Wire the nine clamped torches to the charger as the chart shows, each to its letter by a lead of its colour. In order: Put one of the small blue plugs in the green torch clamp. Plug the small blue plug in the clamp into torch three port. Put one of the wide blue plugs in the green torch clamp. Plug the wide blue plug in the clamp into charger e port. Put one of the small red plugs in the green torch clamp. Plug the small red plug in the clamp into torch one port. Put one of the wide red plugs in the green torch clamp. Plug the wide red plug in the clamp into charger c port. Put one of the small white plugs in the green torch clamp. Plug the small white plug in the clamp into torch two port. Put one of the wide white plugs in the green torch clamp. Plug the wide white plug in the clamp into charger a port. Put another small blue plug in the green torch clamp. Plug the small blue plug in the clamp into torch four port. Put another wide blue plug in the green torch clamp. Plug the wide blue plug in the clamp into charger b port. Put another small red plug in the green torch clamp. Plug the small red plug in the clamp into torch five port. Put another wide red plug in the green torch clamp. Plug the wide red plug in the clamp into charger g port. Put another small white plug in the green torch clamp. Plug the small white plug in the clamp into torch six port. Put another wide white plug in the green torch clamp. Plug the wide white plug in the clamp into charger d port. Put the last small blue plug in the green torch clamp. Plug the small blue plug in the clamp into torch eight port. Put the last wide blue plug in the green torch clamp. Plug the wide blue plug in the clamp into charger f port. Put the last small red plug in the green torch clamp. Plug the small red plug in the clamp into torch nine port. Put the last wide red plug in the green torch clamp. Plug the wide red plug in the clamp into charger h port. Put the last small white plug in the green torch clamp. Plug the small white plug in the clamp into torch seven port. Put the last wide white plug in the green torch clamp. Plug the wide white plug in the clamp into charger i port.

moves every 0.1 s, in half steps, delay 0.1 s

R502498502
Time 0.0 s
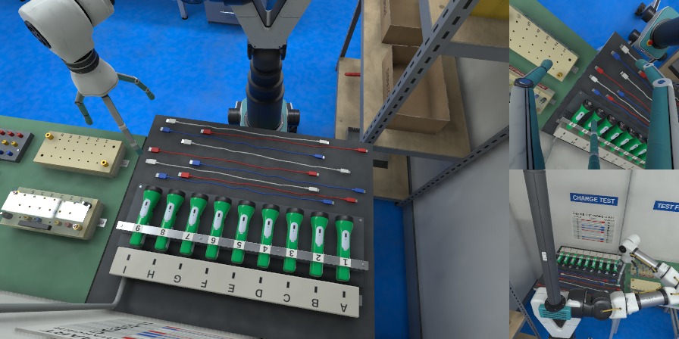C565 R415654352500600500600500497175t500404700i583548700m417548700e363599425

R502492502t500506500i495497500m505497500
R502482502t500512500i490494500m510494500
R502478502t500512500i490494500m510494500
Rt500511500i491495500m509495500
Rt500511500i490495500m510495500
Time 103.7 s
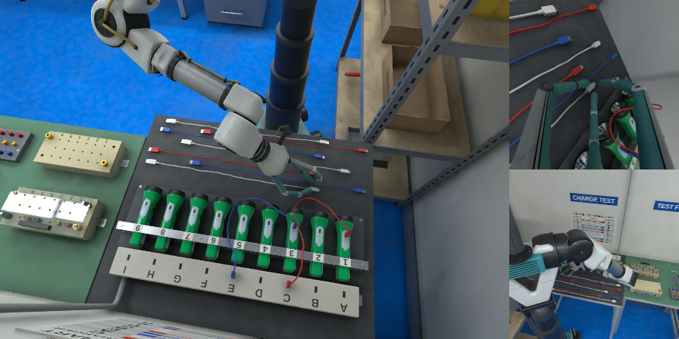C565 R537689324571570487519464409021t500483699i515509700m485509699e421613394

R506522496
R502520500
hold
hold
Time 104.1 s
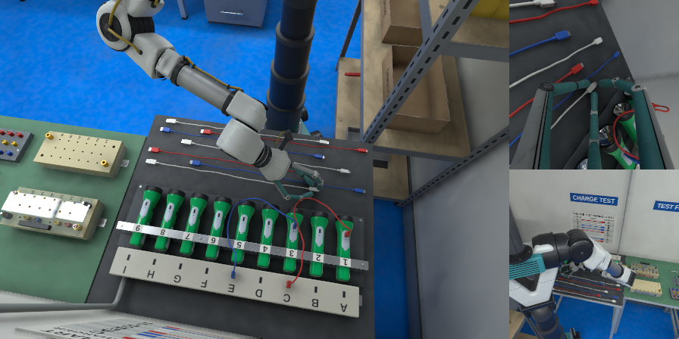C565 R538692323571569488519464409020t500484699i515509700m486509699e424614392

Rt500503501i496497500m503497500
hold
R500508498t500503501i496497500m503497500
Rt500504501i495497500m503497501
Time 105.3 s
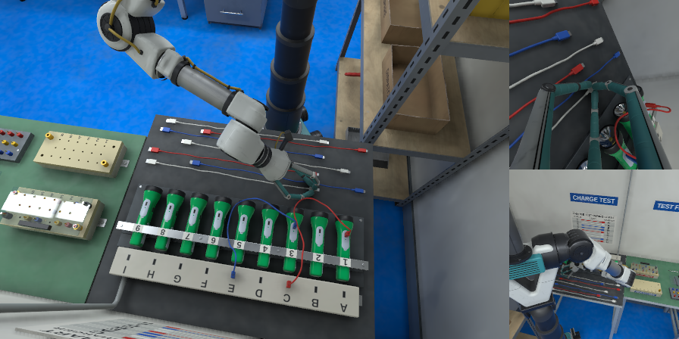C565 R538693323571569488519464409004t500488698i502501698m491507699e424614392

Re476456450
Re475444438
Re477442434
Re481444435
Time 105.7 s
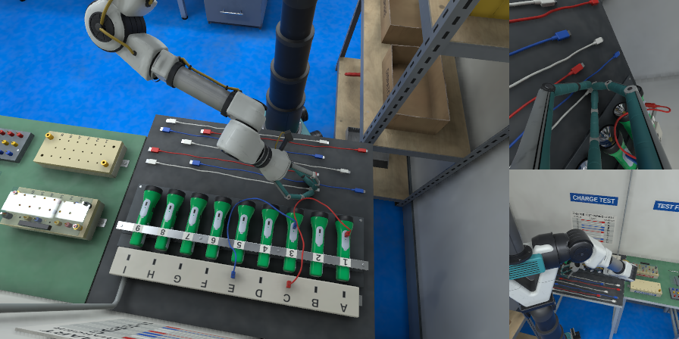C565 R538693323571569488519464409004t500488698i502500697m490507699e421610387

Re485446439
R498502500e490452447
R498494500e491462463
R498484500500504502500
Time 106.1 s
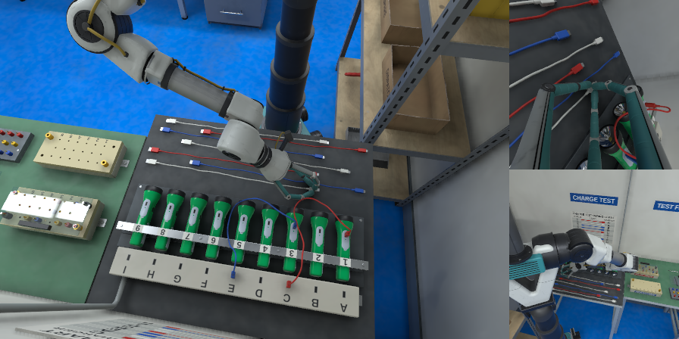C565 R538693323571569488519464409004t500488698i502500697m490507699e419602377

R498474502500516500500
R496466504500530500500t500503500i499500500m503496499
R492468507500542500500i501500500
R486472503500548500500i500499500m503495499
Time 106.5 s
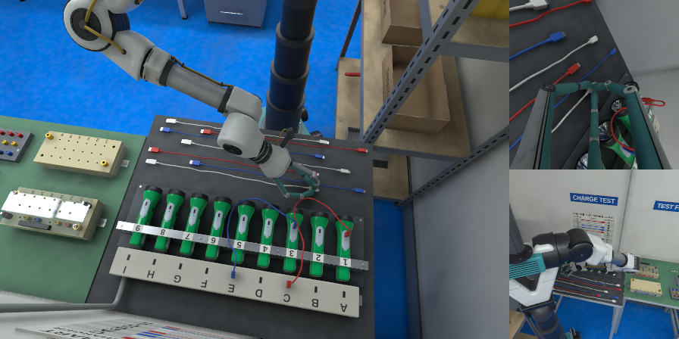C565 R537689322569570480509465407004t500488699i501500697m490507699e417603383

R482480499498552500500t500505499i498499499m505494498
R480484496498554500500i497498499
R478488496498554500500t500506498i497498499m506493497
R478488496498556500500t500506498
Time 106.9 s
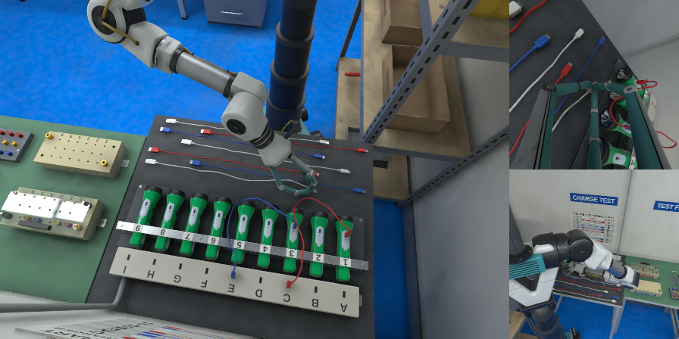C565 R535687320562570464486465407003t500488699i501500697m490507699e419612397

R478490496498556500500
R480492496498556500500
R480492496498554502500e593560613
R482494495500554502500e600552605
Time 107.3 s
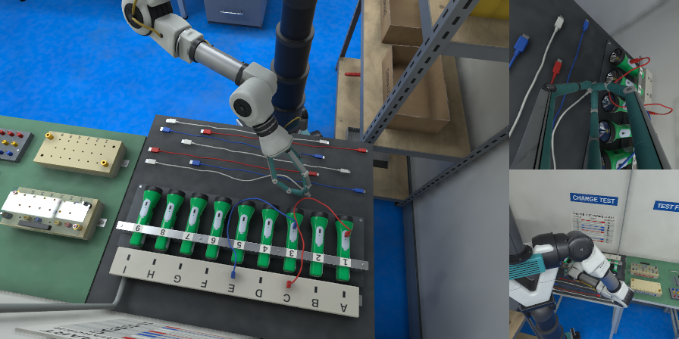C565 R530685318549570448460465415003t500488699i501500697m490506699e429623418

R482496495500554502500e609548596
R481500493500554500500i500499500e617542590
R481502493498554500500t500505498m505494498e624536581
R481506493498554500500t500504499i501500501m503494499e628530571
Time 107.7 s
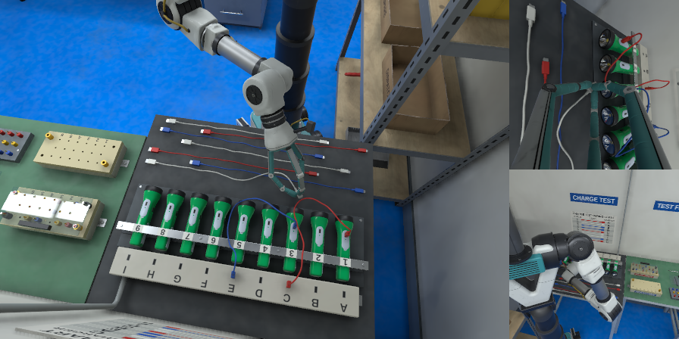C565 R526685316533570436438465430003t500488699i501500697m490506699e446631433

R483506491498554502500m503494498e631524560
R483508491500554502500m504494498e632518548
R483506489500554502500t500505498i500499499e631514536
R483508489500554500500i500499500m504495498e620510521
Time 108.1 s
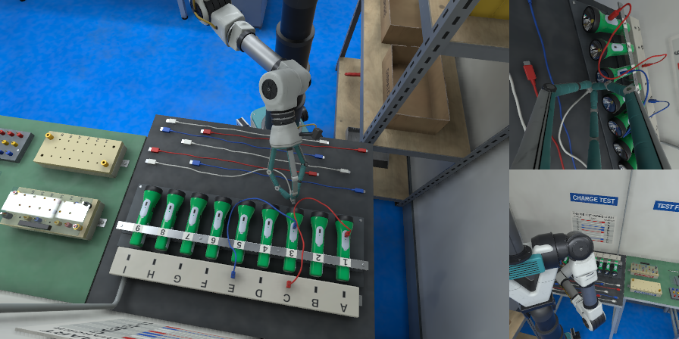C565 R522686314513570430421465450004t500488699i502500698m489506699e466635443

R483506489498554500500t500504499i501500500m504496498e605508506
R485506489498550500500e590504497
R489504493498536502500
Ri498500499
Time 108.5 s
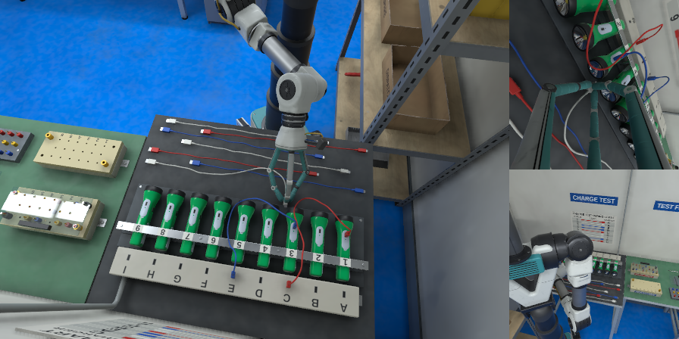C565 R517687312491570429410464476005t500488699i502500698m490506699e486637445

hold
hold
Ri500500501
hold
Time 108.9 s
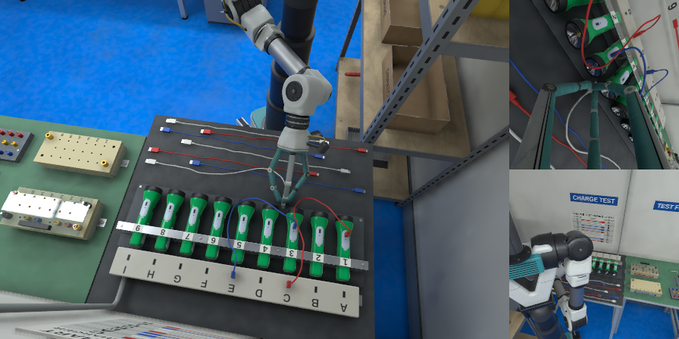C565 R517688312488570429409464480004t500488699i501500697m489507699e488637445

R502500500
R500508494
R499514490498500500500
R499516486i499499499m504495498
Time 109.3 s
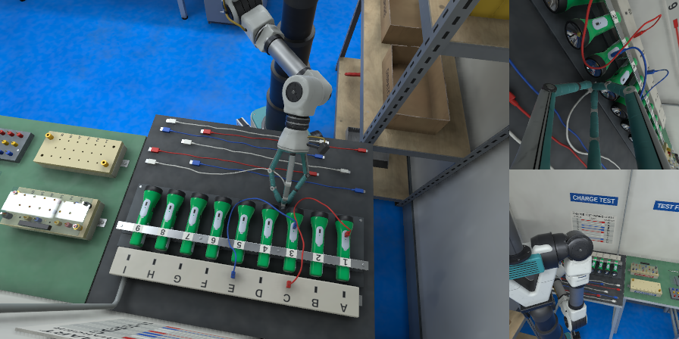C565 R517688311488569429409464480004t500488699i501501698m489507699e488637445

R499514488t500503499m503497499
Rt500501500i500499500m501499500
Rt500499500i501501501m499500500
Rt500498500i502501501m499501500
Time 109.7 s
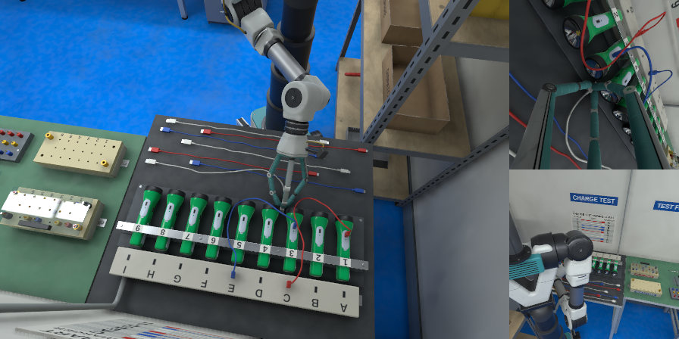C565 R516691309488569429409464480005t500488699i501500698m489507700e488637443

Rt500497500i502502500m498501500
Rt500497500i503502500m498501500
Rt500494501i504502500m496502500
Rt500494501m495502500
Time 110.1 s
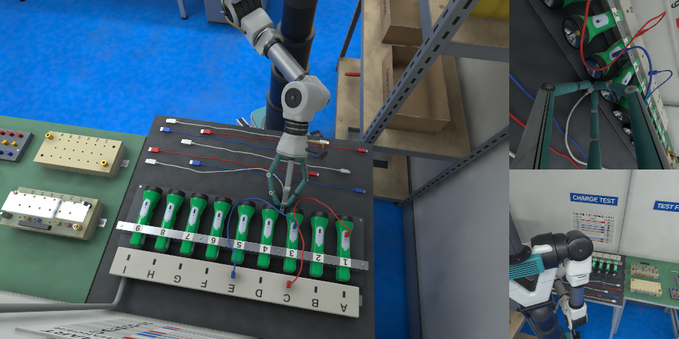C565 R516691309488569428409464480009t500486698i504502698m488508699e488637443

Rt500494501
Rt500494501m496501500
R502500502
R502494504t500495501
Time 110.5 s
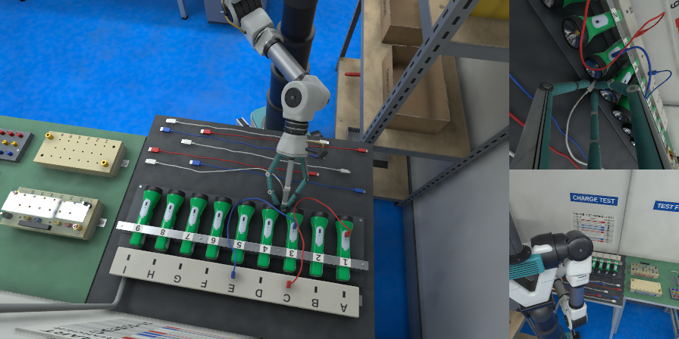C565 R516690309488569428409464480015t500483699i506503699m484510699e488637443

R503490508496500500500t500493501i505503500m496501500
R503492516486500501500t500493501i508505500
R504498526476500504500t500495501i508505501m501499501
R505504534468500504500t500501500m503498500e482484550
